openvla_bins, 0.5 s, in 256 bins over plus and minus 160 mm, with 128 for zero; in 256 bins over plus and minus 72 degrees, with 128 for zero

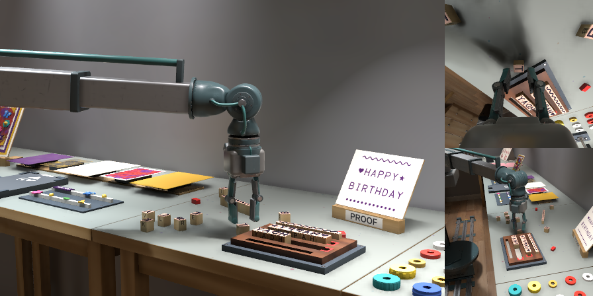R 43 134 1324, 0 99 15, 94 -5 33, 33. Base. Camera 381, 0 -99 -15

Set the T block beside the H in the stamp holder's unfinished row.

128 137 129 128 128 128 37 128 128 128
